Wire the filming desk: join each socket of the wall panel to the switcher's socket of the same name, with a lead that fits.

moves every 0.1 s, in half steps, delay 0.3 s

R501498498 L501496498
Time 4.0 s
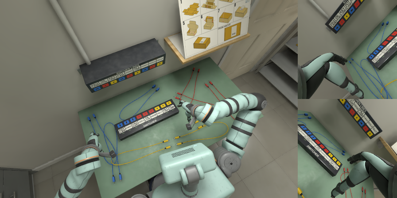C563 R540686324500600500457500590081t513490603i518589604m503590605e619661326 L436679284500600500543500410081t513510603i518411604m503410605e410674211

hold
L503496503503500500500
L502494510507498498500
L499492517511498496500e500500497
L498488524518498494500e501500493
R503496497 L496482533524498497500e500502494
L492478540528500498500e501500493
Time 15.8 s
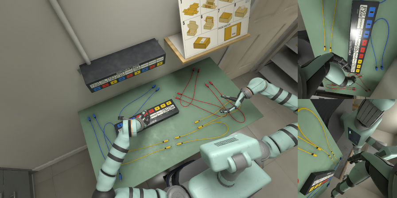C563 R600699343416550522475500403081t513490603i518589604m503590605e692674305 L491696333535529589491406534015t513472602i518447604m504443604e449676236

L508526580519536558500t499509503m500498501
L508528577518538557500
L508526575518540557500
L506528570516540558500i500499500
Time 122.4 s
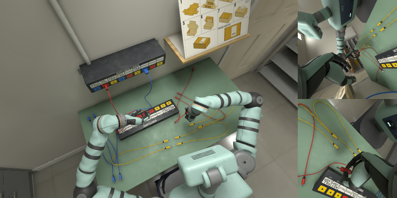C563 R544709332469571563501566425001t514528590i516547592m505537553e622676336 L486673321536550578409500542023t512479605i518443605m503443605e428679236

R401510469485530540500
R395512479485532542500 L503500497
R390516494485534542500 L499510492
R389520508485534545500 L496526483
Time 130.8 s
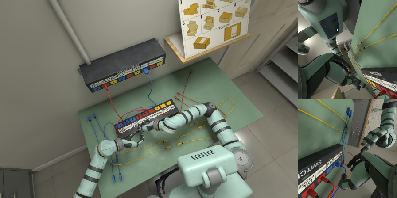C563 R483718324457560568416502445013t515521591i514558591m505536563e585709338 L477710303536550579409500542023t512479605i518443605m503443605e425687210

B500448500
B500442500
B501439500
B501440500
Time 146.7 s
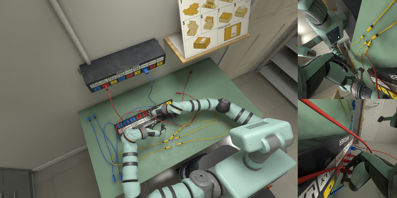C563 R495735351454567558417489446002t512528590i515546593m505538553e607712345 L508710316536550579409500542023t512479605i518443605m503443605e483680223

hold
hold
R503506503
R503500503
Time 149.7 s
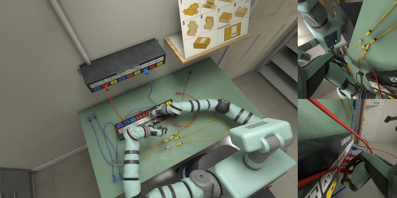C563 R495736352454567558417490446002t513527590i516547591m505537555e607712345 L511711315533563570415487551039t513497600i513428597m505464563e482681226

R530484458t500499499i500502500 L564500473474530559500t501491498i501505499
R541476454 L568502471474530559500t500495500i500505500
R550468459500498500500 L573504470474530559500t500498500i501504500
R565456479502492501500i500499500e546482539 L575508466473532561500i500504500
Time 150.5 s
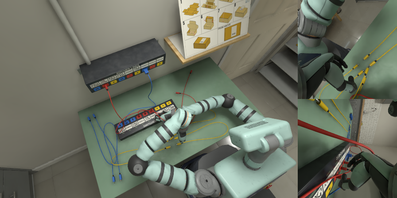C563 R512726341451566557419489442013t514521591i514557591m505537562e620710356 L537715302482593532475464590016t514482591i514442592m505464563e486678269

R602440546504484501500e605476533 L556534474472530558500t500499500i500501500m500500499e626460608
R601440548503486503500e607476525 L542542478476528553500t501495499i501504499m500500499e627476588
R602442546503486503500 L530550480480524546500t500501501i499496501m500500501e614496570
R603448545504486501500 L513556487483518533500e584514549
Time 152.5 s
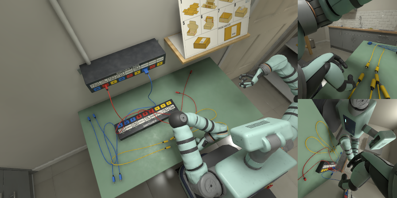C563 R626683369417551524471499404013t514521591i514557591m505537562e716693342 L552737293429567521529500596013t514479591i514443591m505464562e529676311

R501498496
R501496496
hold
hold
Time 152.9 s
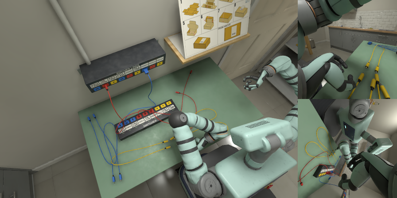C563 R628684367416550522475500403013t514521591i514557591m505537562e717694340 L552737294429567521529500596013t514479591i514443591m505464562e529676311

R500498497
hold
R498498496 L497498497
hold
R500498494
hold
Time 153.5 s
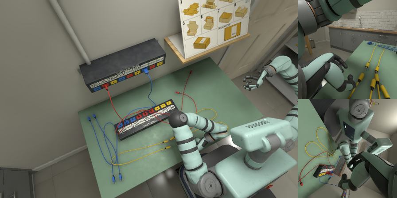C563 R628684367416550522475500403013t514521591i514557591m505537562e717694340 L552737294429567521529500596013t514479591i514443591m505464562e529676310

hold
L491504498
L480512502
L468522504
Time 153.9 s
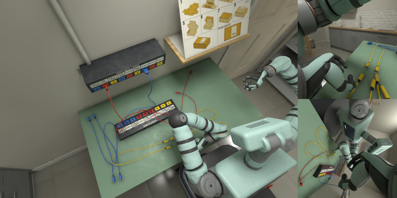C563 R628684367416550522475500403013t514521591i514557591m505537562e717694340 L552737294429567521529500596013t514479591i514443591m505464562e529676310

L458528507
L457532508500498500500
L460532508
L471528504
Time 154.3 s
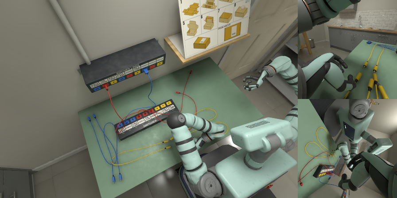C563 R628684367416550522475500403013t514521591i514557591m505537562e717694340 L547742295429567521529500596013t514479591i514443591m505464562e525677309

L484522500
L493514499
L496508499
hold
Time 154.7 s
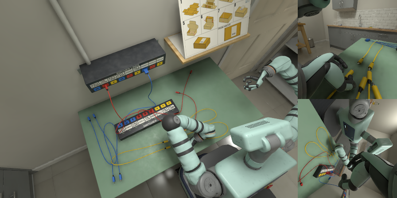C563 R628684367416550522475500403013t514521591i514557591m505537562e717694340 L539749296428567520528501596013t514479591i514443591m505464562e521680308

L498502499
hold
Lt499500500
Lt499497500i500502501
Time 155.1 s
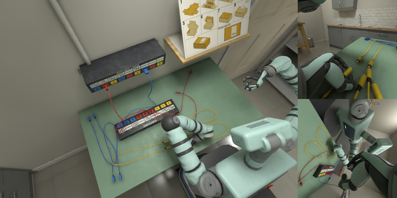C563 R628684367416550522475500403013t514521591i514557591m505537562e717694340 L538750296428567520528500596013t515479590i514443591m505464562e520681308

Lt500495500i501504501
hold
Li500505500
Lt499499500i500505500
Lt499500499i500503499
Lt500492496i501509496m500500498
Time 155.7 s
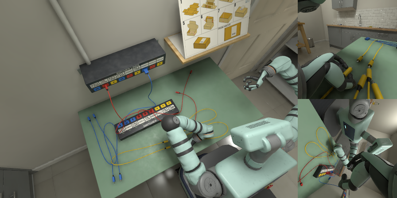C563 R628684367416550522475500403013t514521591i514557591m505537562e717694340 L538750296428567520528501596008t515475590i515446592m505464562e520681308

Lt501485492i503514491m500500497
Lt501483491i503515491
Lt501482491i503514492m500500497
Lt501481491
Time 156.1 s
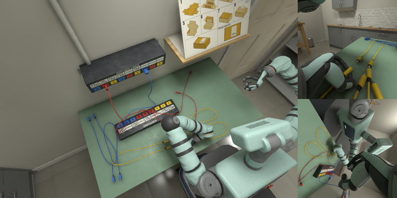C563 R628684367416550522475500403013t514521591i514557591m505537562e717694340 L538751296428567520528501596005t516474590i515450590m505463562e520681308

Lm500500498
Li503513492m500500498
Lt500483490i503514491m500500498
hold
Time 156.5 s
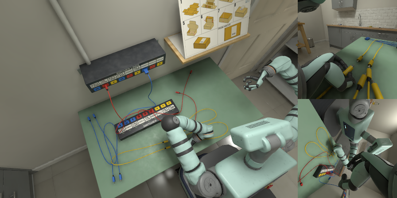C563 R628684367416550522475500403013t514521591i514557591m505537562e717694340 L538751296429567520528501596002t517472590i516453590m505462558e520681308

Lm500500498
hold
Lt500487493i502511494
Lt500496498i501504498
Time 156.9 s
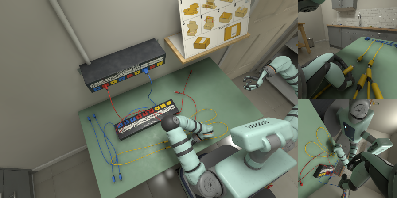C563 R628684367416550522475500403013t514521591i514557591m505537562e717694340 L538751297428567520528501596001t516471589i516452590m505462556e520681308

Lt500501500i499500500m500500501
Lt500501500i499499500
Lt500502500i499499500
Lt500502500i500498500
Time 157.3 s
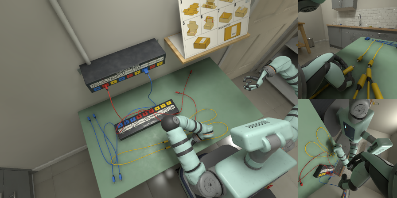C563 R628684367416550522475500403013t514521591i514557591m505537562e717694340 L538751297428567520528500596003t516472590i516452591m505461555e520681308

Lt499505500i499493500m500500501
Lt498512501i498485501m500500502
Lt498513501i498483501m500502504
Lt497513501i498485501m500502505
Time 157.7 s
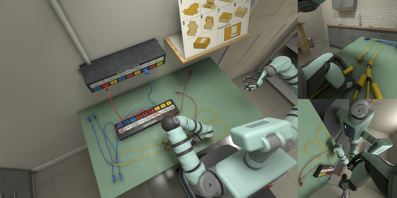C563 R628684367416550522475500403013t514521591i514557591m505537562e717694340 L538751297428567520528501596006t516474590i515451590m505461556e520681308

Lt497508500i498489501m500501504
Lt498502500i499496501m500500503
Lt498496499i500504500m500500501
Lt499488498i501512498m500500498
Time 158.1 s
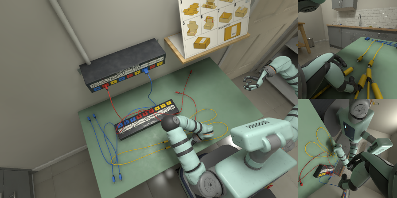C563 R628684367416550522475500403013t514521591i514557591m505537562e717694340 L538750297428567520528500596025t515487590i514436590m505463560e520681308

Lt500481495i503519494
Lt501481495i503517494m500500497
Lt499505501i499493503m500500502
Lt499512503
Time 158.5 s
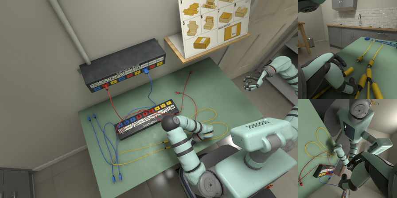C563 R628684367416550522475500403013t514521591i514557591m505537562e717694340 L538750297428567520528500596018t515483590i514441589m505463561e520681308

L500498497t498514503i497484506
L503492497t497511502i498493502m500500503
L505482497m500500501
L514468493t499500500
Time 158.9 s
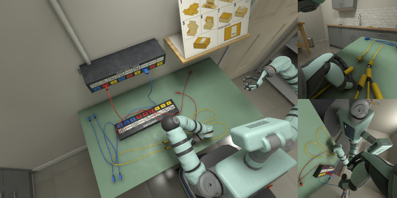C563 R628684367416550522475500403013t514521591i514557591m505537562e717694340 L538750297428567520528500596016t515481590i515441590m505463562e520681308

L526458488t500496500i500501500m500500499
L540456484t501495500i500502500
L547460485
L537472487
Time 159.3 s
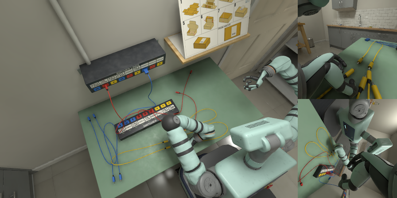C563 R628684367416550522475500403013t514521591i514557591m505537562e717694340 L541746296429567521528500596026t513488591i513436592m505463563e522677308

L525482489
L511490493
hold
L500498497
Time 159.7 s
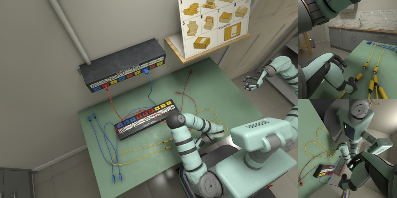C563 R628684367416550522475500403013t514521591i514557591m505537562e717694340 L550738293428567521528500596021t513484591i514438592m505463562e528676310

hold
Lt500501500i500503500
L490504499t500498500i500505500
L480512502
L469520506501498498500t500497500i500503500
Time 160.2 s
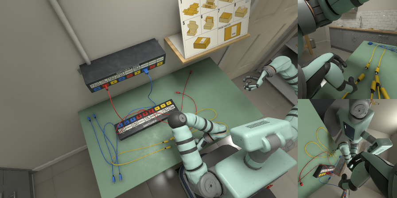C563 R628684367416550522475500403013t514521591i514557591m505537562e717694340 L551738293428567520528500596021t514484591i514438592m505463562e528676310

L460528508t501496500
L457530508t500499499i500502499
L461530506t500494498i501507497m500500498
L473528504t500499500i500501500m501500500
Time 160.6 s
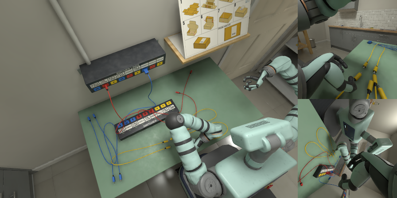C563 R628684367416550522475500403013t514521591i514557591m505537562e717694340 L544743295429567520527500596016t514481591i514442592m505463562e523677308

L483524501t501496499i501504499m500500499
L493516499t500501500i499496501m500500501
L497508497500498500500t500501500
hold
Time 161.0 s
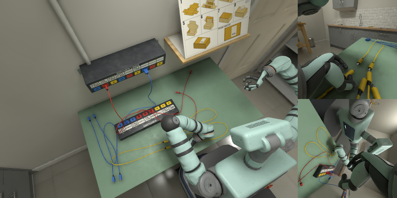C563 R628684367416550522475500403013t514521591i514557591m505537562e717694340 L538749296429567520527500596011t514478590i515446591m506464562e520679307

hold
Lt499501501
Li499497501
Lt500499501i500501501
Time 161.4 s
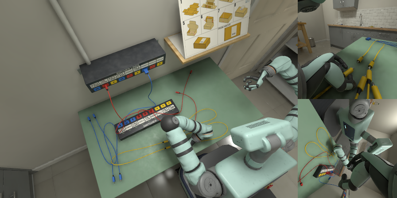C563 R628684367416550522475500403013t514521591i514557591m505537562e717694340 L538750296428567519526500597011t515478590i515444591m505464562e519680307

Lt500496501i500503501
Li500504501
Li500504501
Lt499497500i500504501
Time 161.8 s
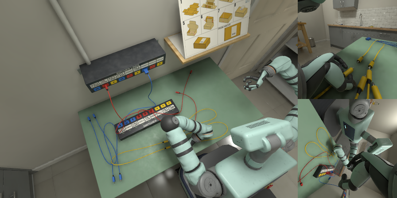C563 R628684367416550522475500403013t514521591i514557591m505537562e717694340 L538750296428567519526500597010t515477590i515445591m505464562e519680307

Lt499502499i500505500
L497502500i500503500
Lt500494497i501506497m500500499
Lt501486494i503511493m500500497
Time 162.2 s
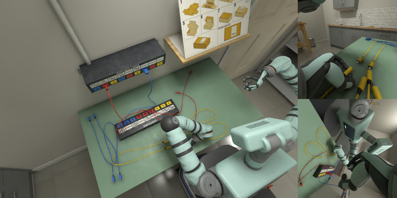C563 R628684367416550522475500403013t514521591i514557591m505537562e717694340 L538750296428567519526500597006t515475591i515448592m505464562e519680307

Lt502481490i504515489
Lt501483491i502514491
Lt501481490i500515491m500500497
hold
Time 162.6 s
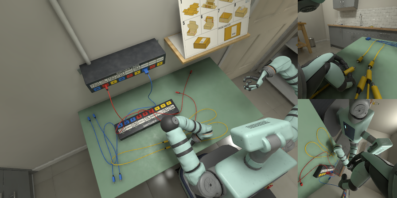C563 R628684367416550522475500403013t514521591i514557591m505537562e717694340 L537751296428567519526500597004t516474590i519452590m505463560e519680307

Lm500500498
Lm500500498
hold
Lm500500498
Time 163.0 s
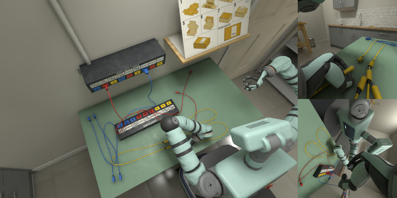C563 R628684367416550522475500403013t514521591i514557591m505537562e717694340 L537751296428567519526500597002t516472589i516453590m505462558e519680307

hold
hold
L500492497m500500498
L500482497
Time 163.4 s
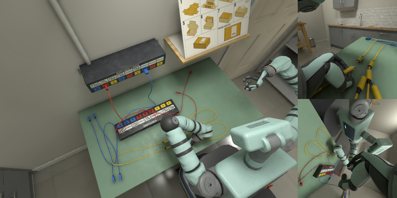C563 R628684367416550522475500403013t514521591i514557591m505537562e717694340 L537751296428567519526500597002t516471589i516453590m505461556e519680307

L498464499501500498500t502485492i503513492
L498444499505498497500t501489495i502510494m500501498
L496426505511492491500t501491496i501508495
L491412511518484481500t501493497i501507496e450434435
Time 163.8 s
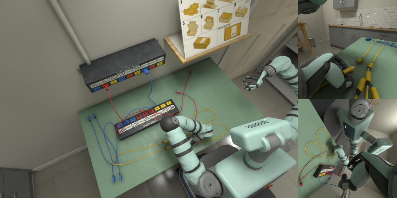C563 R628684367416550522475500403013t514521591i514557591m505537562e717694340 L537747296429568519526500597001t515471589i516453590m505461554e519677306

L486406517529474472500t502491496i502509495
L479406522537468466500t502489495i502511494
L476414529539464462500t502487493i503512492
L475422533542464459500t502485492i502514491
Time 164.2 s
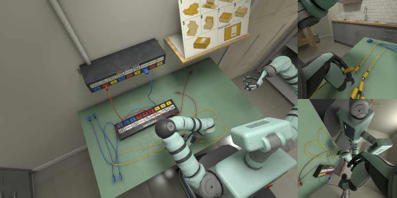C563 R628684367416550522475500403013t514521591i514557591m505537562e718694340 L535726300438576522509479597002t515471589i516452591m505462552e508663291

R500498497 L473434535543464461500t503484491i502515490
R498498496 L471444538543462461500
R485502490 L471456541542462459500t503482490i504516489
R467506483 L470466542542464459500i504516490
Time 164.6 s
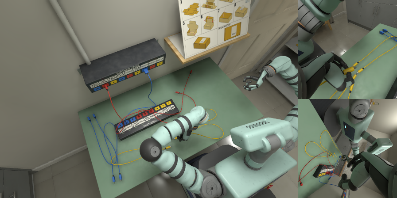C563 R628684367416550522475500403013t514521591i514557591m505537562e718694340 L531712307454583532477454586001t515471589i516453590m505462552e493660268

R439514473 L468478544543464461500
R415522465 L470488545543466461500
R397526458 L471498544541468461500
R390528454 L471506544539468462500
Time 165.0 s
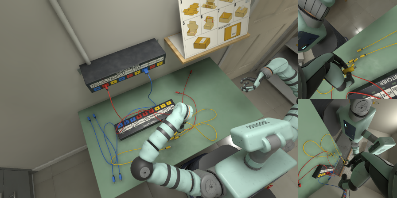C563 R620686364416550522475500403013t514521591i514557591m505537562e715695343 L525705317468582548439444556000t515470589i516453591m505462552e486667254

R386528452 L475512542537470466500
R385528450 L479518540535472467500
R386530452 L482524537533474470500
R386530452 L483528536532474472500
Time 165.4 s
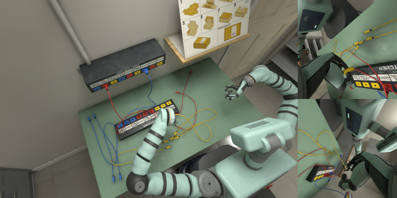C563 R596693354417551522475500403013t514521591i514557591m505537562e701699355 L519706328476573564415453522000t514470589i515453591m505462552e482674242

R388528453 L483530536529476472500
R388528453e386512530 L486534535527478473500
R385530453 L487536534529478475500
R387530455502502501500 L489538535526480475500e495518506
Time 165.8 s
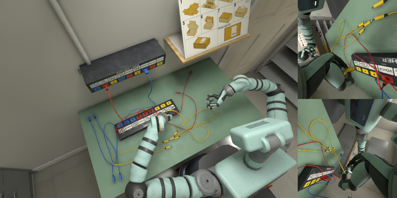C563 R570700344416551521475500403013t514521591i514557591m505537562e679701365 L514711337477562575404472494000t514470589i515453591m505462552e481678235

R395526457 L491540542522484480500e494518526
R408524460 L491540548517488486500
R434518470 L490540549511492491500
R460510482 L491536548
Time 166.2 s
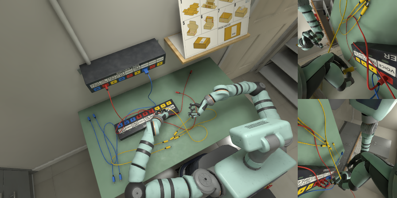C563 R545707334416550522475500403013t514521591i514557591m505537562e653702367 L510719346474551582404492475000t514470589i515453591m505462552e480682236

R484504491 L497526534
L502516520500500500500t504483491i504517488
L505506507t504484492i504516490
Lt503488495i503512493
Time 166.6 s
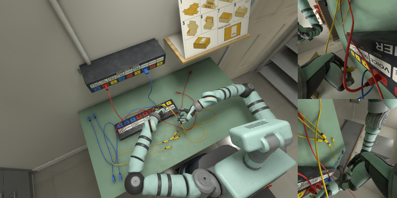C563 R534711330417550522474500403013t514521591i514557591m505537562e642703366 L507727356474548584404498471000t514470589i515453591m505462552e479688245

L504498498
Lt502489496i502511494
Lt502492497i502508496
hold
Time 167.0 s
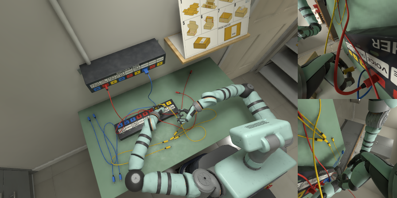C563 R535710330416550522474500403013t514521591i514557591m505537562e642703366 L507728357474548584404498471001t515471590i515453591m505462552e478689246

L506496500i501509495
R506494500 L507494501
L507494501
L506496500
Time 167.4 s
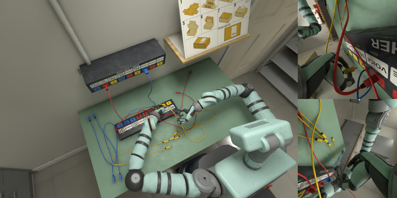C563 R535711330416550522474500403013t514521591i514557591m505537562e642703366 L507728358474548584404498471002t515471590i518453592m505462552e478688246

hold
hold
L504498498496500499500
L503502500487500497500
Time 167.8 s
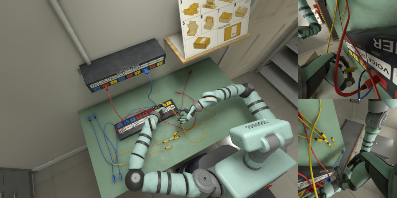C563 R535710330416550522474500403013t514521591i514557591m505537562e643703366 L507728358474548584404498471001t515471590i519453592m505462552e479688246

L500506503480498496500
L500508503473498495500t503492496i498509493
L500508503471498494500
L502510501474498494500
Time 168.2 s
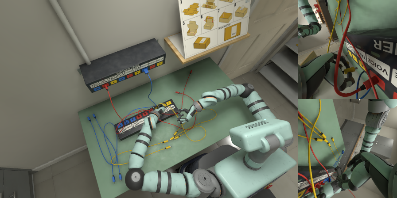C563 R535710330416550522474500403013t514521591i514557591m505537562e643703366 L507730358474556579404497471001t515471590i519453592m505462552e479688248

L500510500483498496500i501507496
L501510498488500498500
L503508500t498490496
L503504500
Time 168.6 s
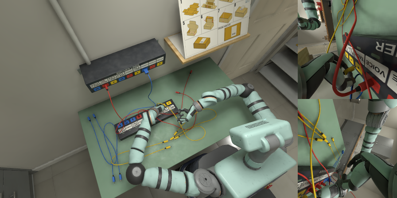C563 R535710330416550522474500403013t514521591i514557591m505537562e643703366 L506733358476570567405496470002t517472590i516453590m505462552e479687253

Lt500489495i502509495
L501502498t501487494i502512494
Lt502486492i502513492
L501502498t503484492i502515491
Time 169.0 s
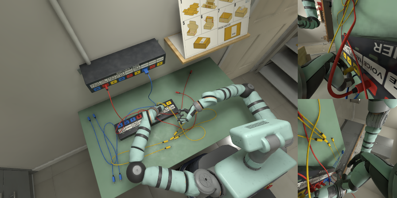C563 R535710330416550522474500403013t514521591i514557591m505537562e643703366 L507734358477572565405496471002t514471590i516452591m505462552e480688254

Lt504483490i502516489
Lt505482490i503517488
Li504517489
hold
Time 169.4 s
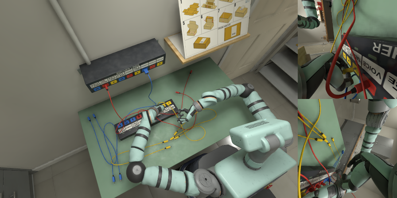C563 R535710330416550522474500403013t514521591i514557591m505537562e643703366 L506735358477572565405496471000t512470589i516453591m505462552e479688254

L503500500t506478486i505521484
L501504498t506477485i505522483
L501508498
L501512498t507477485
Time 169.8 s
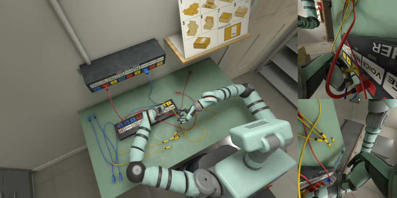C563 R535710330416550522474500403013t514521591i514557591m505537562e643703366 L506735358477572565405496471000t512470589i516453591m505462552e479688254

L500516497
L498518496
L497518495t508476484i505521483
hold
